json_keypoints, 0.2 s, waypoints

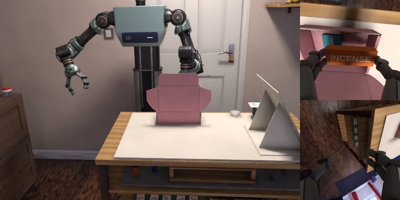R 441 -301 160, 26 41 -88, 0 91 42, 74, tips 0 -46 146, 12 45 147, -12 45 147. L 438 301 127, 16 1 -99, -10 100 -1, 99, tips 0 59 146, 12 -57 147, -12 -57 147. Base. Camera 1875 361 592, -93 -17 -32, -16 99 -3
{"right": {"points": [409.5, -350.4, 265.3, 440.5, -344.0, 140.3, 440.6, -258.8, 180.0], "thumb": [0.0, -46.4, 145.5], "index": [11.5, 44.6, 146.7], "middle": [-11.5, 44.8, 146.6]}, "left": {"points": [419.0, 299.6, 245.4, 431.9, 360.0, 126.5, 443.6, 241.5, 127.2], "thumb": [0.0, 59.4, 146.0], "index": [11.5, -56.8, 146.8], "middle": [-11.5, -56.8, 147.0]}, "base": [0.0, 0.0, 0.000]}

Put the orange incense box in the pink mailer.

{"right": {"points": [409.0, -350.8, 265.4, 440.1, -344.4, 140.5, 440.2, -259.4, 180.1], "thumb": [0.0, -45.7, 145.7], "index": [11.5, 44.8, 146.7], "middle": [-11.5, 45.1, 146.6]}, "left": {"points": [418.9, 299.3, 245.7, 432.5, 352.4, 126.9, 442.8, 248.3, 127.5], "thumb": [0.0, 49.4, 147.0], "index": [11.5, -47.3, 147.7], "middle": [-11.5, -48.3, 147.9]}, "base": [-14.2, -38.1, -0.015]}
